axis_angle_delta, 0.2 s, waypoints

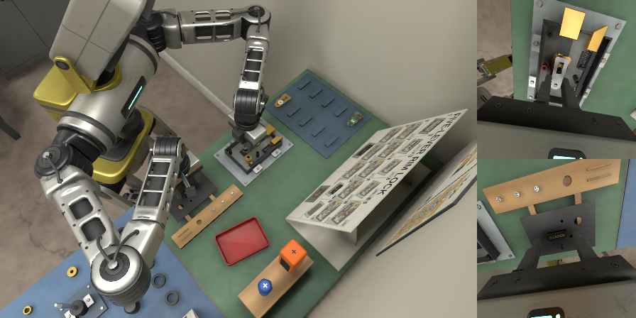R 249 -106 51, 0 0 -100, -49 -87 0, 61. L 369 81 41, -4 1 -100, 87 -50 -4, 20. Base. Camera 551 -396 896, -20 43 -88, 95 31 -6

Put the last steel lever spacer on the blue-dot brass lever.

right position: 0.0 0.0 0.0; rotation: 0.26 0.96 -0.08 0.3
left position: 0.0 0.0 -0.7; rotation: -0.27 -0.96 -0.02 0.4; gripper: 1.6
base: 0.0 0.0 0.0
